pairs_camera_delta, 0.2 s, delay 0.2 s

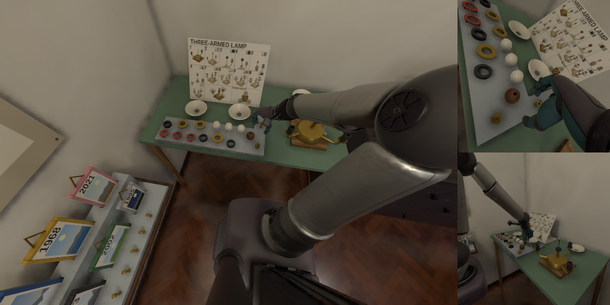R 148 -118 706, 0 50 87, -55 -72 42, 53, tips 15 12 124, 23 81 126, 7 81 126, -9 40 66, -22 39 59. Base. Camera 1427, 0 -50 -87

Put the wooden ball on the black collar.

position x=-12 y=+7 z=+11 rotation rx=-0.1 ry=-0.5 rz=-0.9 thumb thumb_x=+0 thumb_y=+0 thumb_z=+0 index index_x=+0 index_y=+0 index_z=+0 middle middle_x=+0 middle_y=+0 middle_z=+0 ring ring_x=+0 ring_y=+0 ring_z=+0 little little_x=+0 little_y=+0 little_z=+0 | base forward=+0 left=+0 turn_left=+0.0
